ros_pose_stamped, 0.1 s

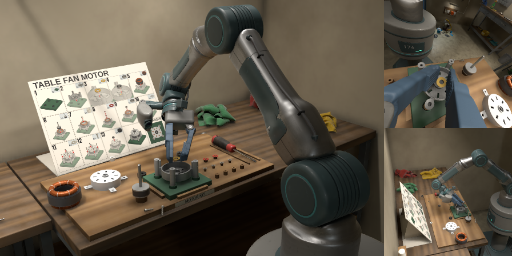R 487 65 97, -68 45 -58, 49 86 9, 19. Base. Camera -441 611 579, 78 -51 -35, -56 -83 -2
pose: {position: {x: 0.4874, y: 0.0648, z: 0.0966}, orientation: {x: -0.208, y: -0.863, z: -0.156, w: 0.434}}
gripper: {position: 0.0191}
base: {forward: 0.0000, left: 0.0000, turn_left: 0.000}

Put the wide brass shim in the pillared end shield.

pose: {position: {x: 0.4832, y: 0.0682, z: 0.0905}, orientation: {x: -0.208, y: -0.863, z: -0.156, w: 0.434}}
gripper: {position: 0.0163}
base: {forward: -0.0001, left: -0.0001, turn_left: 0.000}
